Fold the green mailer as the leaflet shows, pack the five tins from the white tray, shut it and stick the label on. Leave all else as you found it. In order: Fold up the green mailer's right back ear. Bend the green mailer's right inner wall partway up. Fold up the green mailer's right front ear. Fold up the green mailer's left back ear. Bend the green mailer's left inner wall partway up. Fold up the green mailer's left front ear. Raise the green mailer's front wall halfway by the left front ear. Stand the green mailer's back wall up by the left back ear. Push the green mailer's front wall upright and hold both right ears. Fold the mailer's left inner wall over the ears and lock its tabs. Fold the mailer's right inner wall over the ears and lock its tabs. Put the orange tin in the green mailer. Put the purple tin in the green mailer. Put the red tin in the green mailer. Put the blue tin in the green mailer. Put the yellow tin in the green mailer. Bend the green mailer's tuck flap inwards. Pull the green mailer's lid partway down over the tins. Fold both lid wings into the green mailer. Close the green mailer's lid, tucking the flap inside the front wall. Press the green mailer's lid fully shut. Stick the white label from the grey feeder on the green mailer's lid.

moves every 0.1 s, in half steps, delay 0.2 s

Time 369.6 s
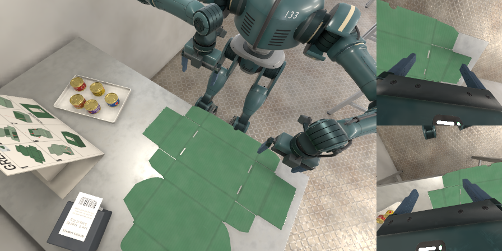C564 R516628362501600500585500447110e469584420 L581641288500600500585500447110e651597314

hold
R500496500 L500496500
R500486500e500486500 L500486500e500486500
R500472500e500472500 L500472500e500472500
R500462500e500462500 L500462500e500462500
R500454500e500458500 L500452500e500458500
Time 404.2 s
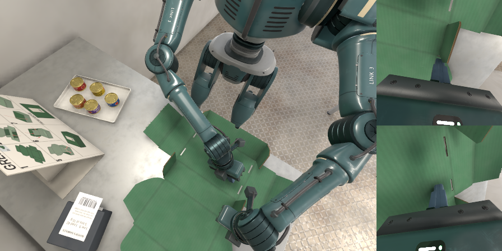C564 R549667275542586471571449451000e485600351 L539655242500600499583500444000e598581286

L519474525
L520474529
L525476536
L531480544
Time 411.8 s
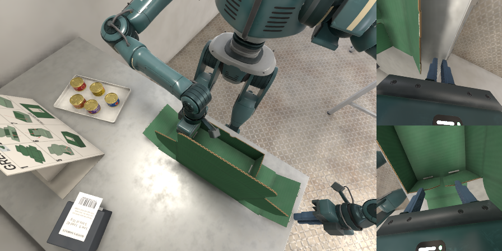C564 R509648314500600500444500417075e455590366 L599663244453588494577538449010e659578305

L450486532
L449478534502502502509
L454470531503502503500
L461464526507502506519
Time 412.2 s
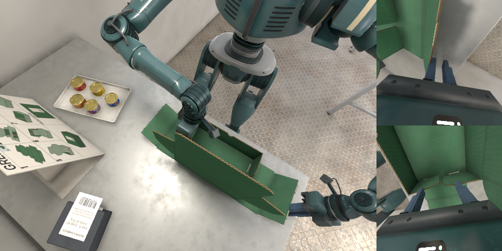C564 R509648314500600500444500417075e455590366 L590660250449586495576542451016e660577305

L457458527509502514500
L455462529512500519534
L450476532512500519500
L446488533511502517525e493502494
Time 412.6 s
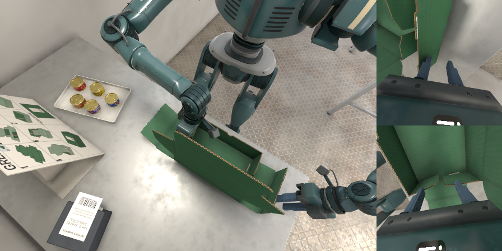C564 R509648313500600500444500417075e455590366 L581652256445583499573548452042e661576306

L443496534508502512500
L445498535505500505504
L447500533500500498500
L450500532494500490488
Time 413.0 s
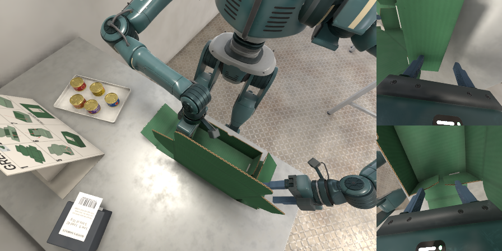C564 R509648313500600500444500417075e455590366 L570648264435576505567560456076e659576304

L459504526489502483500
L471508520487502477500
R500510502 L474512517484500472500
R500506502 L477514513482500471500
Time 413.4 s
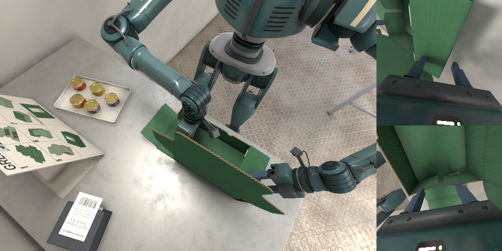C564 R509648313500600500444500417075e455590366 L559647271439580502570555454063e656577301

L484516507480500471500
L493518503480500471494e458504476
R500506500 L496518499485498476500e466500480
L498516498489498483491
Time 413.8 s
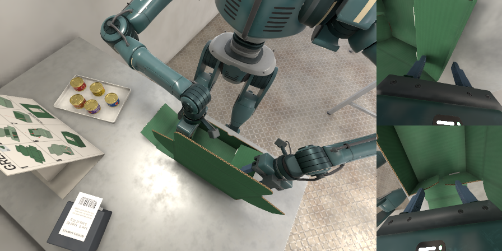C564 R509648314500600500444500417076e455590366 L555650274457590491579532448063e648577296

L503516497489500483500
L505516497488500481492
L505516495488500481500
L510520492490500481490
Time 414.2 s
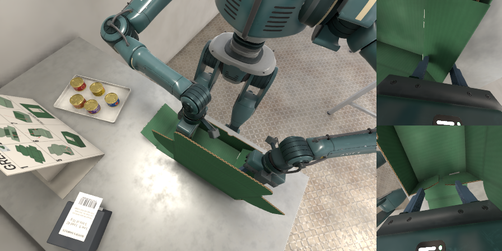C564 R509648314500600500444500417076e455590366 L554653274473594480583513446048e640578292

L512524490492500488484
L517524489497500495475
L514516491
L514508493500500498490
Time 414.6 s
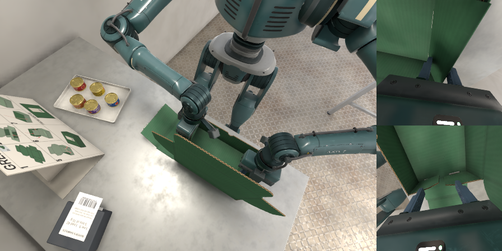C564 R509648313500600500444500417076e455590366 L556656273482595474584500445029e637580291

L512504492500500498490
L512500492500500498491
L510500494500500500491
L505502495500500500494
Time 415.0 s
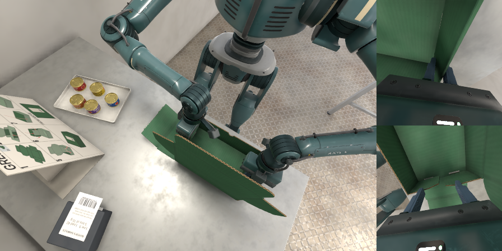C564 R509648313500600500444500417076e455590366 L558658272483595474584500445017e638580292

L505508495499500496500
L505518495495500493500
L505530495494500488500
L505542495493500486500
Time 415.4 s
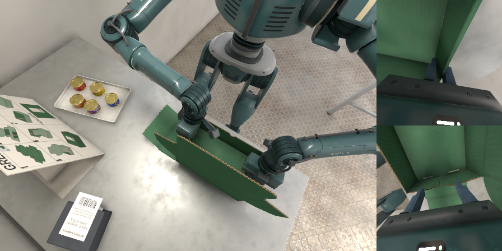C564 R509648313500600500444500417076e455590366 L559658271484595473584499445015e638580292

L505544497494500488500
L504542501496500491500
L502544502497500493506
L501542504499500494504e480512496
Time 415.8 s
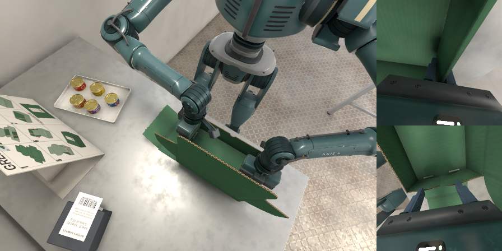C564 R509648314500600500444500417076e455590366 L560663270489594469584492446015e635583291

L499540504
L499540504
L499542504
L497542503498502498510
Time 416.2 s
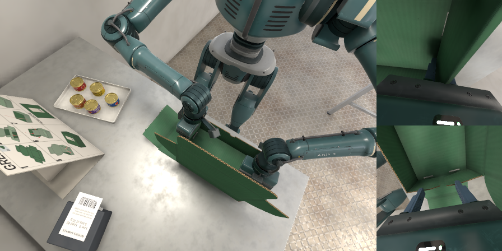C564 R509648314500600500444500417075e455590366 L560665270491595469584491446015e634583291

L497542503498502500506
L497542503
hold
L498538502
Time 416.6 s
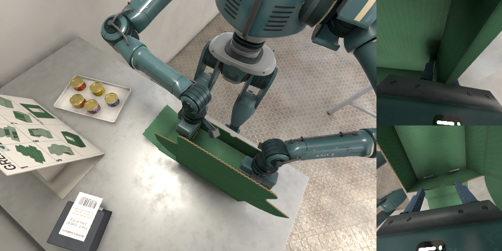C564 R509648314500600500444500417075e455590366 L560666270491595470583490445023e634583291

L498524502
L498512502
L498510502
L498510502
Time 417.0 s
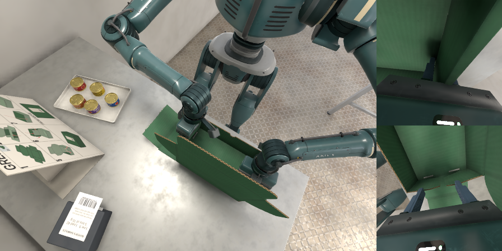C564 R509648314500600500444500417075e455590366 L560666270491595471583491445022e634583291

hold
L498512502
R498504500
R500486498
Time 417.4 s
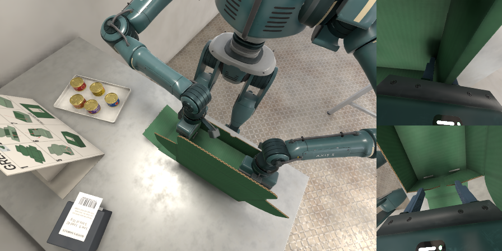C564 R509648314500600500444500417075e455590366 L560665270491595469583490445022e634583291

R500466498500498500500
R491458502496488501500
R476466507491478504495
R467486511489472504500
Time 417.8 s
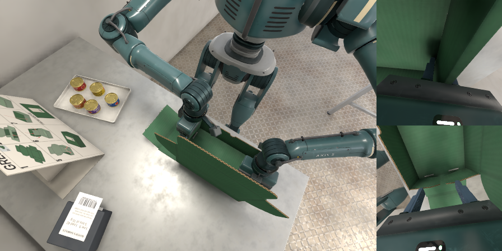C564 R508642314499600499447499415076e453587366 L560665270491595469583490445022e634583291

R460502514488468506494
R459510518488466506500
R459512518488464506495
R460512516488464506500
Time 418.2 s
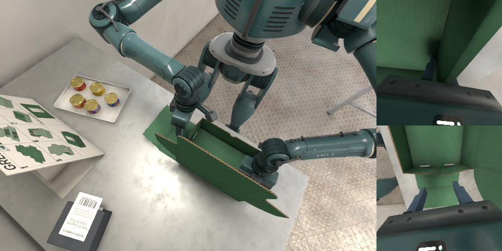C564 R501640317497600491465490407065e448585371 L560665270491595469583490445022e634583291

R460510516488466506494
R460510516488466506500
R460510516487466505495
R460510516487466505500
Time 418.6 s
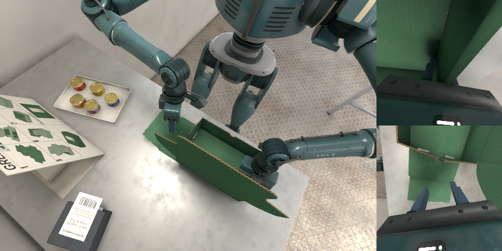C564 R492643320497598481492480402054e441583381 L560665270491595469583490445022e634583291

R460510516488466506494
R462510516488466506500
R462510516488466506495
R460510516487464505500
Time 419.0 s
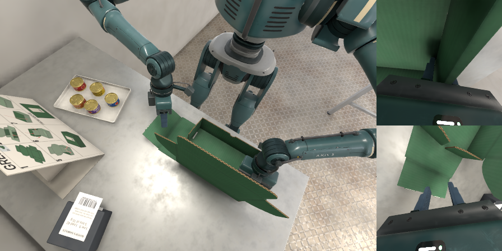C564 R483645324499596471518471406043e435581394 L560665270491595469583490445022e634583291

R462510516487464505494
R462510516488466506500
R462508516488466506495
R462508516487466505500
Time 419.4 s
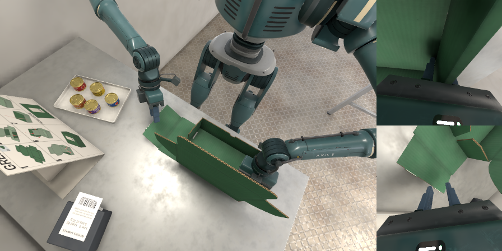C564 R475647328504592462544464418032e432578408 L560665270491595469583490445022e634583291

R462510516487464505494
R462510516488466506500
R464514514488466506495
R478540507492474506500
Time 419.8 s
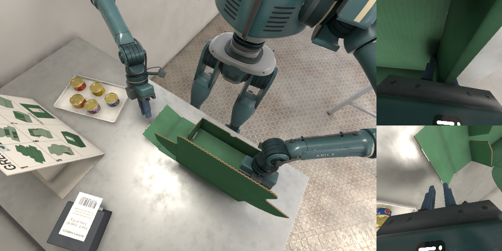C564 R466648332511589455565459436021e431575420 L560665270491595469583490445022e634583291

R494566499498484508494
R505566495502492509500
R507552495
R505528495502500502500
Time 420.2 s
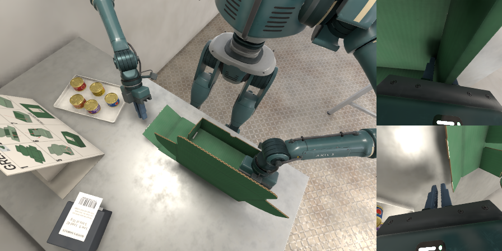C564 R463658333514588454577461449010e431576423 L560665270491595469583490445022e634583291

R501510496e500502490
Re499496496
hold
R500500500
